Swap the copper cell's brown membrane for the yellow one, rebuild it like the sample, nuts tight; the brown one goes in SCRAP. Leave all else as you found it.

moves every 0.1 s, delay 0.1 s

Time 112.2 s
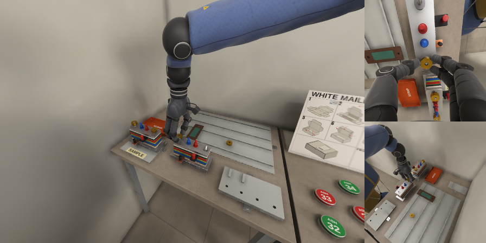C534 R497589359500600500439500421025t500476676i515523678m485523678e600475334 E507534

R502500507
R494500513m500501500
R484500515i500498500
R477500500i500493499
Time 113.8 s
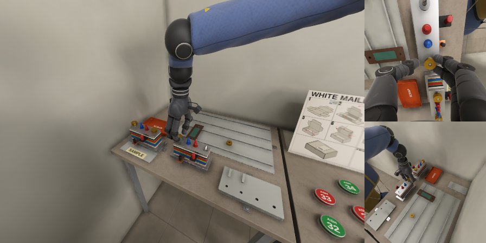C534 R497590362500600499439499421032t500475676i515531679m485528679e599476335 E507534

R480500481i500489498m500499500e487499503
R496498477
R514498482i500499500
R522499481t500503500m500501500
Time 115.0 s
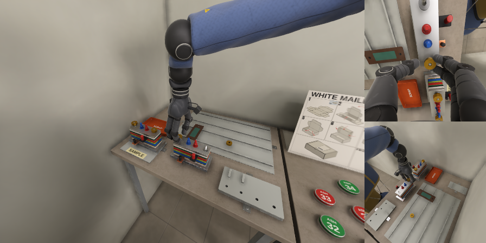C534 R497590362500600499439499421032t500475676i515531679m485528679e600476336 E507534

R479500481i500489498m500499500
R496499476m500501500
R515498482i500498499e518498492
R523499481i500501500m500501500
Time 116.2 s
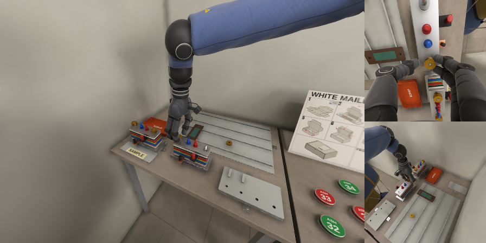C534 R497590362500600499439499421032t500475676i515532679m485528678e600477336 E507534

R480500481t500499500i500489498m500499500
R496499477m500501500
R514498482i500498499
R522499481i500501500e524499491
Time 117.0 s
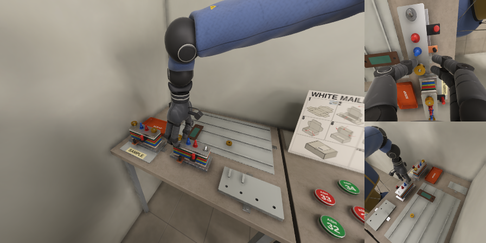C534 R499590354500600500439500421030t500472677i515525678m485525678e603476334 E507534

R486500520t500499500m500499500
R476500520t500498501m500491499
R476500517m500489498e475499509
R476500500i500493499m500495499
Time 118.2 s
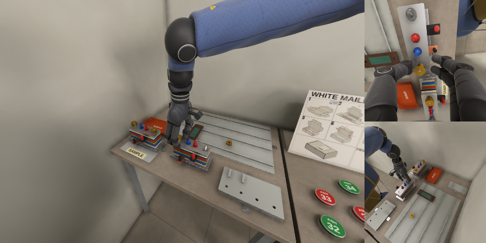C534 R499590354500600500439500421029t500473677i515524678m485525678e603476334 E507534

R486500520t500499501e484503509
R477501520m500492499e476502511
R476500517t500498501m500490498
R476499500i500493499m500496499
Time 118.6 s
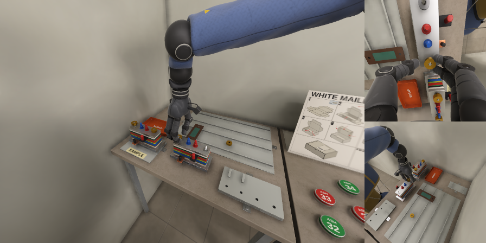C534 R497590362500600499439499421032t500474676i515532679m485528678e600477336 E507534

R480500481i500489498m500499500
R496499477
R514498485i500498500
R520499497i500501500m500501500
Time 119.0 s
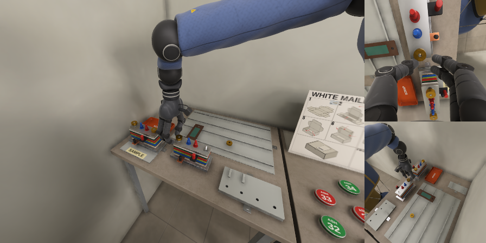C534 R491590358500600500438500421030t500471677i515524678m485524678e595476337 E507534

R514499503t500506498e512501496
R505499505t500506498
Rt500502499
hold
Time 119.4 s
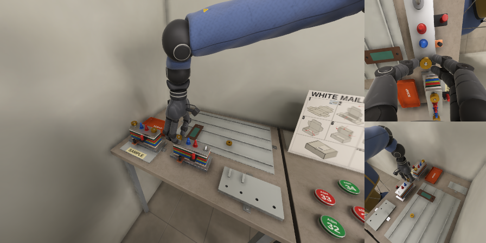C534 R496590359500600500438500421028t500474676i515525678m485525678e600476336 E507534

Rt500499501
R500499500
R503499503
R504499507
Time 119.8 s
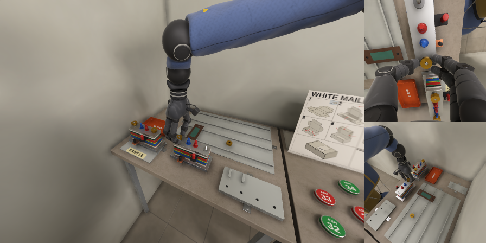C534 R496590359500600500438500421028t500474677i515525678m485525678e600476336 E507534

R496499513
R485500515
R477500500i500491499m500498500
R478500482i500487498
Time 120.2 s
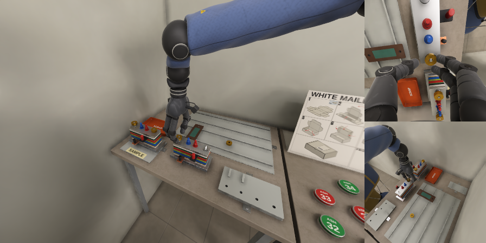C534 R495590364500600499438499421034t500474677i515535680m485526678e598477337 E507534

R496499477e500497498
R514499484i500499500e516498493
R521499496
R515499504500498500500t500506498i500502500
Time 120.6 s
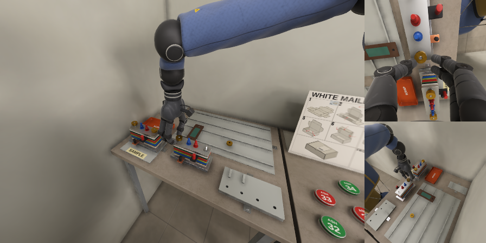C534 R493591358500600500439500421032t500469678i515523678m485525678e597476336 E507534

R506499506500484499500t500506498
R499499503500468499500t500502499
R497499500500461499500t500499500e497493496
R499499500500459500500
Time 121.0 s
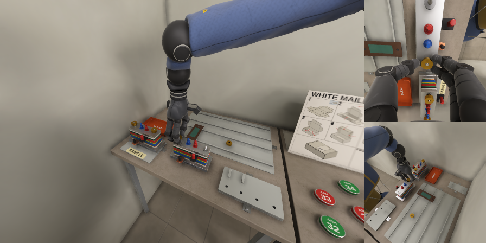C534 R497591359500600500459500409027t500475676i515524678m485525678e599476335 E507534

R499499499500459500500
R499499499500462500500e498493495
R498499499500476500500
R498498499501491500500
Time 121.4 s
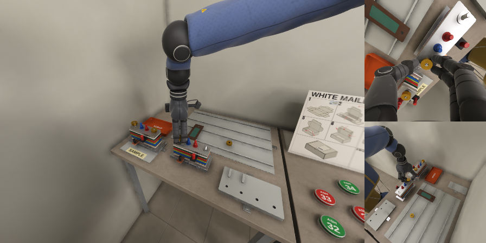C534 R496591359500600500516500401028t500473676i515525678m485525678e598472333 E507534

hold
R500499499500500500500
hold
hold
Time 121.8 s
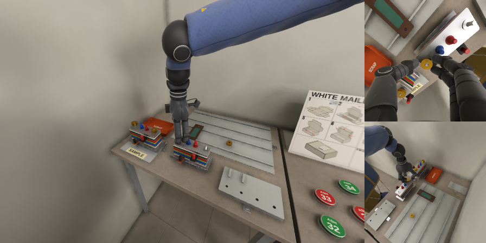C534 R496591359500600500524500403029t500473676i515525678m485525678e598471332 E507534

R498499500t500503500i500496500m500496500
R497499500t500504500i500495500m500495500
Rm500495500
Rt500504501i500501500m500500499
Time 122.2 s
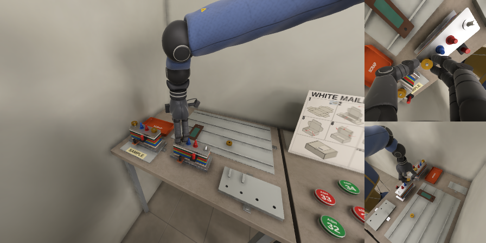C534 R496591360500600500524500403024t500475676i515522678m485523678e598471333 E507534

Rt500504501i500501500
R498499500500503500500t500504500
R499499499500520500500
R500499499500537500500t500512495i500489497m500490497
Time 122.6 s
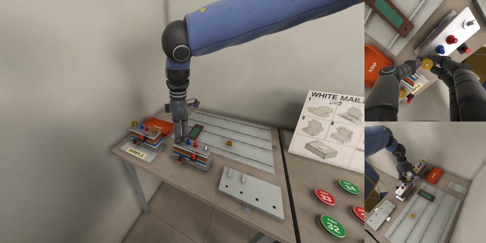C534 R496591360500600500522500403021t500480677i515523678m485524678e598472333 E507534

R500500499500546500500t500524488i500479492m500480493e505510506
R501500499500548500500t500533482i500472488m500473490
R501499498500548500500m500474490
R500499498500547500500m500476490e505510506
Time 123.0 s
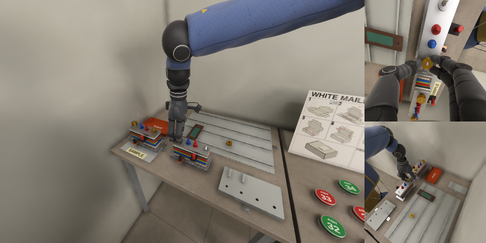C534 R497591360500600500463500407016t500482676i515521678m485521677e599475335 E507534

R499499498500547500500t500529485i500477490m500478491
R499498498500548500500t500525488i500479492m500480493e503508505
R499498498499548500500t500526487m500480492
R499499498500545500500t500529485i500477490m500477491
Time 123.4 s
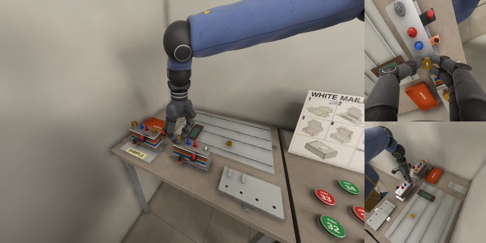C534 R497591359500600500412500452015t500482675i515520677m485520677e601479337 E507534

R498499499500529500500t500531484i500475489m500476490e503505502
hold
hold
R498498500
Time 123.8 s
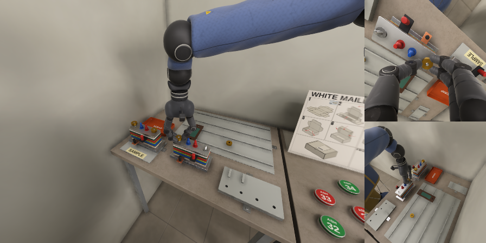C534 R497591359500600500400500494015t500482675i515520677m485520677e602481338 E507534

R499499499500500500500
hold
hold
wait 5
Rt500529485i500477490m500477490
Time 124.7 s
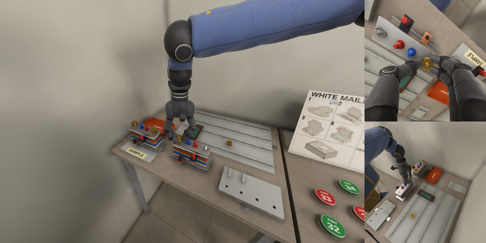C534 R497591358500600500400500493015t500482675i515520677m485520677e602481338 E507534

R498499499500502500500t500514494i500488496m500489496e499497498
R497498499500504499500t500499500i500500501m500500501e496492496
Rt500498500i500502500m500501500e496494497
R498499500500499500500t500498500i500503500m500503500e498495497
R499499500500485500500t500498499i500504499m500504499e498489493
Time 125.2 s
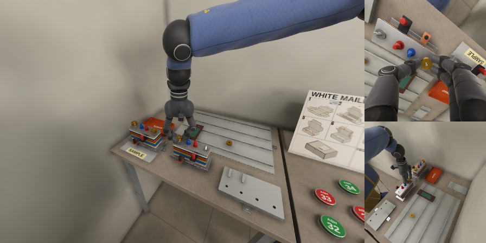C534 R497590358500600500400500497019t500479676i515520678m485521678e601479337 E507534

R499499500500470500500i500504500m500504500
R498499500501460500500m500503500e497491494
R498499500501455500500t500499500i500501500m500500501
R498499500500453500500m500499500e497491494
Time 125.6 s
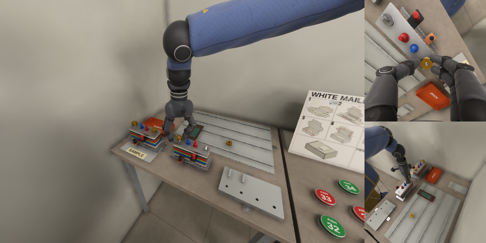C534 R497591359500600500408500461025t500477675i515525678m485525677e599474334 E507534

R499499500500452499500
R498498500500451500500t500498500
R498499499500451500500m500501500e497492494
R499499499501452500500t500498501
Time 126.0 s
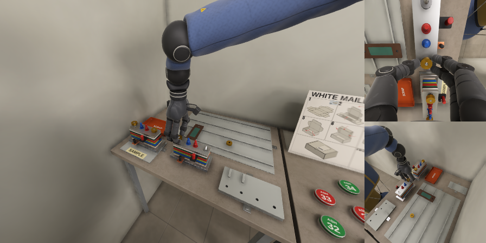C534 R496591359500600499456500410026t500476676i515525678m485524677e597470332 E507534

R498498499501452500500t500498501i500501501
R498499499500462500500e496493496
R498499500500481500500
Rm500500501
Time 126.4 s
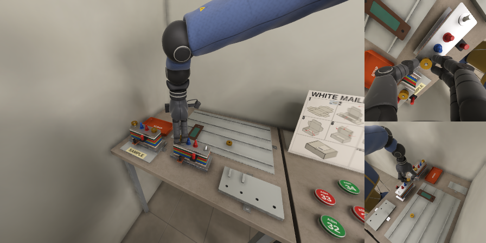C534 R496591359500600500520499402029t500474676i515526678m485525677e595466329 E507534

R499499499
hold
Rt500505500i500494500m500495500
R499499500m500494500
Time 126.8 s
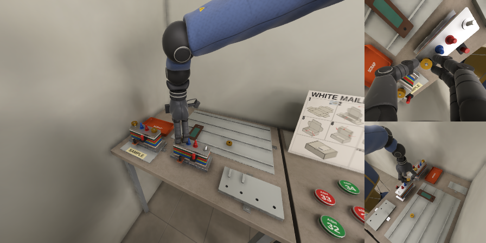C534 R496591359500600500524500403029t500473676i515526678m485526678e595466329 E507534

Ri500494500
Rt500505500i500494499m500499499
Rt500506498i500494498m500494498
Rt500518492i500485494m500484494
R499499499500506500500t500523489i500481492m500479492
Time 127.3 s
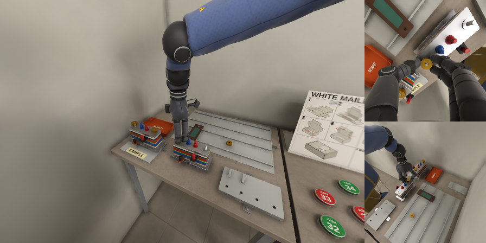C534 R496591359500600500524500403020t500479677i515520679m485522678e595466329 E507534

R500499499500516500500i500481492
R500499499500524500500t500524488i500480491m500478491
R500498499500526500500t500521491i500483494m500481493
R500498499500526499500i500484494e502505503
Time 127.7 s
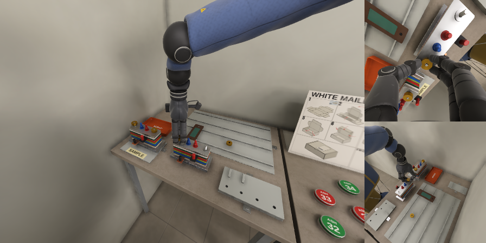C534 R496591359500600500499500400016t500481675i515518677m485520678e597468330 E507534

R500498499500526499500t500522490i500483493m500480492
R500498499500527500500t500520491i500484494m500481493
R500498499500527500500t500522490i500483493m500480492e505505503
R500498499500527500500t500525488i500481492m500477491
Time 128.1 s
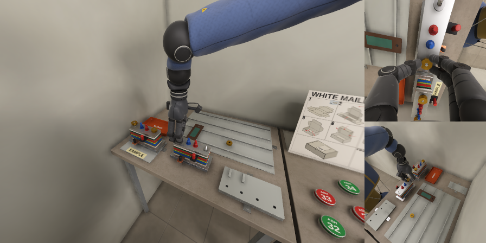C534 R497591359500600499461499408016t500481675i515518677m485521678e598470331 E507534

R500498499500526500500t500522490i500483493m500480492
R500498499500526500500t500525488i500481492m500477491
R500498499500527499500t500528486i500478490m500475489e502504503
R500498499500527499500t500529485i500477490m500473489
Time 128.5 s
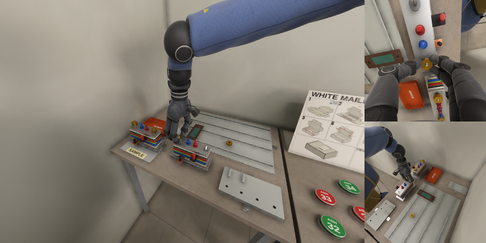C534 R497591359500600499429499429015t500481675i515518677m485521678e599472333 E507534

R500498499500526500500
R500498499500526500500
R500498499500527500500e502504503
R500498499500527499500
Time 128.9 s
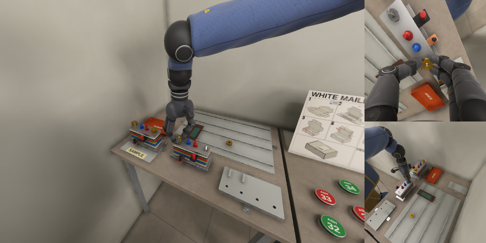C534 R497591359500600499408500461015t500482675i515518677m485521678e600475334 E507534

R500498499500527499500
R499498499500521500500
hold
R500498500501503499500
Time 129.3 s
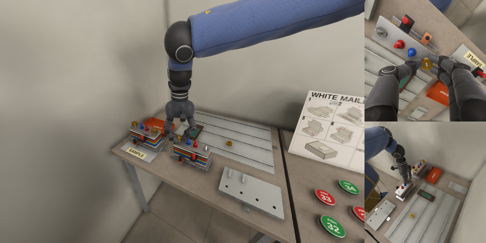C534 R497591358499600499400499493015t500482675i515518678m485521678e601477335 E507534

hold
hold
R499498500500502500500t500515494i500487495m500486495
R498498499500503500500t500501500i500499500m500499500
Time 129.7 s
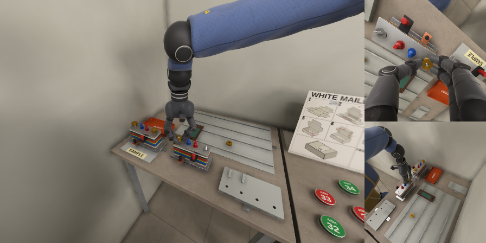C534 R497591358500600500400500494015t500482675i515518678m485521678e601477336 E507534

Rt500499500i500502500m500501500
R498498500500498499500t500498500i500503500m500502500
R498499500500480499500t500497499i500504499m500503499e497495497
R498499500500462500500i500503500m500503500
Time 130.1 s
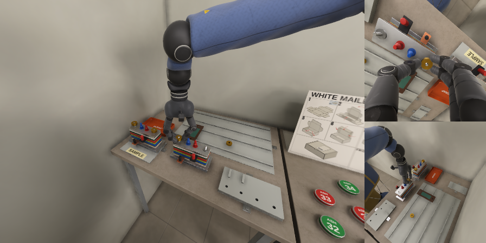C534 R497591358500600499400500493020t500479676i515521678m485523678e600477336 E507534

R499499500501452500500t500498499i500503500m500503500e498491493
R499499500501450500500i500501500m500501500
R498499500500450500500t500499500
R498499500500451499500t500498501i500502500e496491494
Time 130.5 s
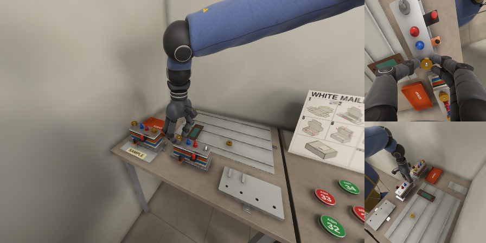C534 R497591359500600500428500430025t500476675i515523678m485526678e599473333 E507534

R498499500500455500500t500498501
R498498499500473500500t500498501
R499498499500490500500t500498501
hold
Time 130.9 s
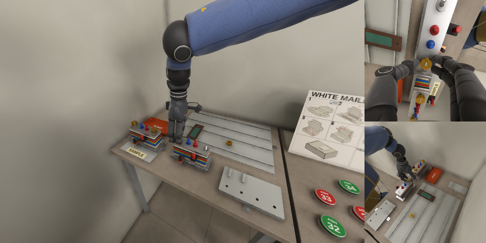C534 R497590359500600499472499404028t500474676i515525678m485526678e597470331 E507534

hold
R499499500501501500500t500504500i500496500m500495500
R499499501t500505500
Rt500505500i500496500
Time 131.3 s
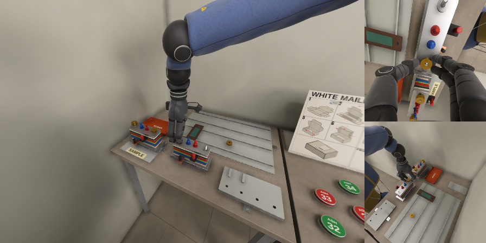C534 R497590359500600500472500404026t500475677i515524678m485524678e597469331 E507534

Rt500505500i500496500m500499500
Rt500501500i500499500
R499499500500502500500t500512495i500491497m500490497
R499500499500511500500t500524488i500481492m500480492e501501501
R500500499500521500500t500532483i500474489m500473489
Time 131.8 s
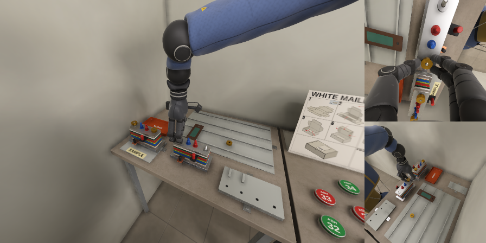C534 R497590359500600500471500404020t500479677i515522678m485522678e597469331 E507534

R500499499500527500500m500474489
R500498499500528500500m500473489
R499498499500528500500
R499498499500529499500e501504503
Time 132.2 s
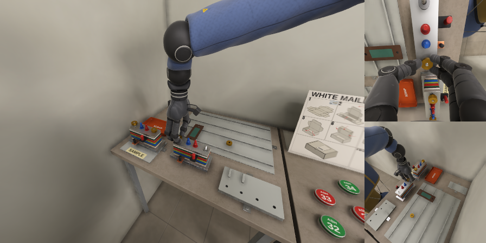C534 R497591359500600500440500420017t500481675i515520677m485521678e599472332 E507534

R499498500501529499500
R499498500501527500500t500529485i500480491m500471487
R499498500500521500500
R498498500500514500500
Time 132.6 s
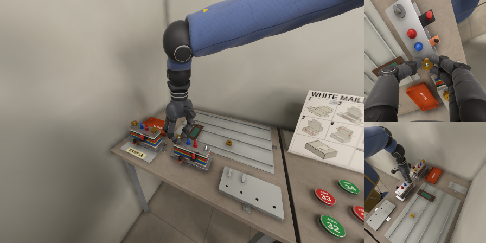C534 R497591359500600500413500450014t500482675i515516676m485522678e600474334 E507534

R498498501500511500500
R498498501500510500500e500500501
R498498501500510500500
R497498501501512500500
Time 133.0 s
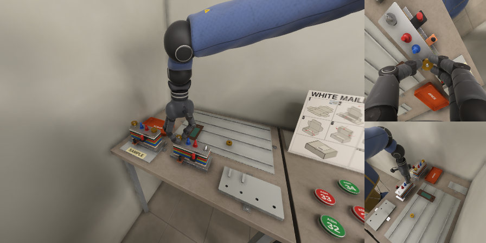C534 R498591358500600499406500465014t500482675i515516676m485523678e600475334 E507534

R497498501501519500500i500484493m500469487
R497498501500523500500
R498498502500517499500
Ri500491495m500468485
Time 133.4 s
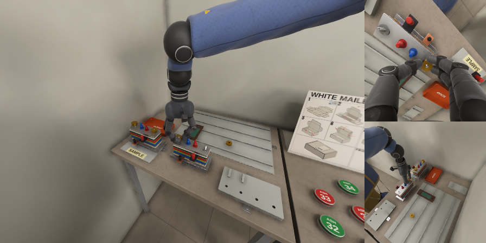C534 R497591358500600500401500487012t500482675i515511675m485523678e601476336 E507534

hold
hold
Rt500515494i500496498m500483494
R498497502t500499500i500499500m500499500
R498496502t500498500i500501500m500501500
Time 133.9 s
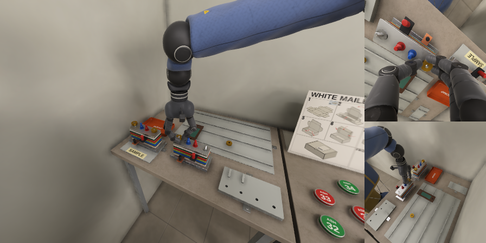C534 R497591358501600500400501493012t500482675i515510675m485524678e600477336 E507534

R498495502t500497500i500502500m500502500
R498489502t500497500i500504500m500503500
R498481502t500494500i500511500m500505499e503490491
R499472502t500494501i500514501m500503500e503485486
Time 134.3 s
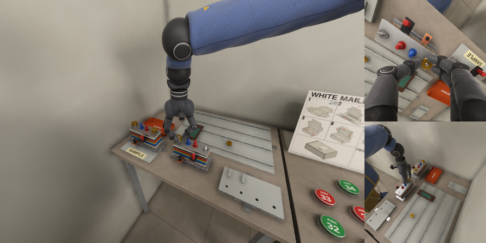C534 R497588358501600500400501494020t500478675i515515676m485527678e600476335 E507534

R500467501t500495501i500513501m500499500e501476479
R504469500500498500500t500497501i500507502m500498500e502470473
R511477501500496500500t500498501i500502501e507478477
R522492504500493500500e518494486
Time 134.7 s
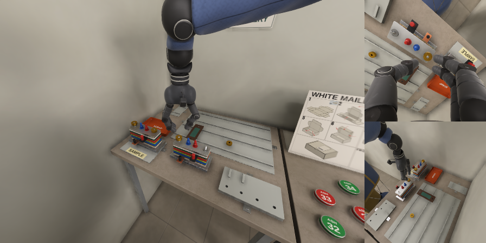C534 R499576359501600500400501492033t500473676i515528678m485528678e600466326 E507534

R531507507500490500500t500499500e526505492
R540517509500488500500e531511494
R545521510500486499500e535514493
R548522510501484499500e536515492
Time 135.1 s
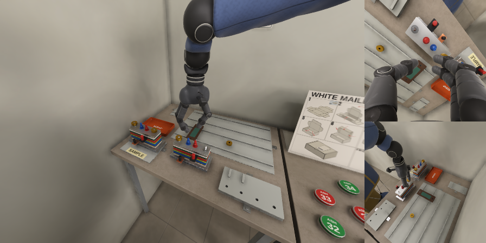C534 R513580362500600500403500477033t500472676i515527678m485528678e610465321 E507534

R548522510501484499500e536515491
R548522510500485499500e535515491
R548523511500485499500e533517491
R548523511500484499500e533517489
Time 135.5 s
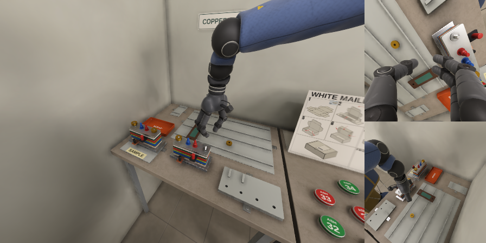C534 R534590367500600500411500455033t500471676i515527678m485528678e625472317 E507534

R547522510501485499500e532519490
R543519509501487499500e532523493
R537516508501488499500
R527512506500491499500
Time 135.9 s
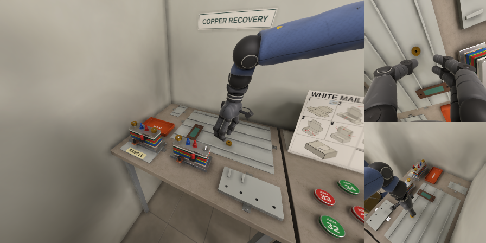C534 R553600372500600500422500437033t500471676i515527678m485528678e639480313 E507534

R516507504500494499500
R507503501
hold
hold
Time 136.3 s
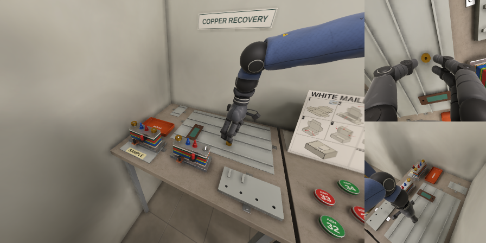C534 R560603373500600500427500432033t500471676i515527678m485528678e644484312 E507534

hold
hold
R499506500
R499513500501499500500
R500516500
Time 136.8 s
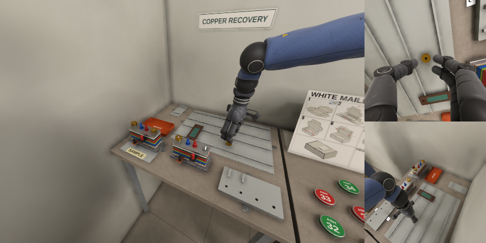C534 R560604373501600500427500432033t500471676i515527678m485528678e644484312 E507534

R499515500e503509504
R499513499e501508505
R499510499500500500500e502507504
R499505499
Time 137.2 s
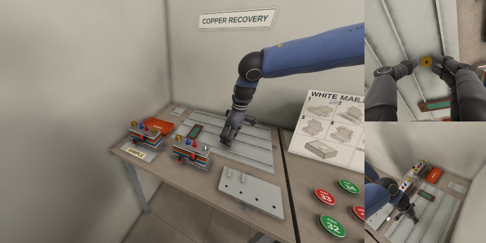C534 R560611373501600500428501431033t500471676i515527678m485528678e644487314 E507534

hold
hold
hold
Rt500508500i500493500m500492500
Rt500512500i500489500m500488500
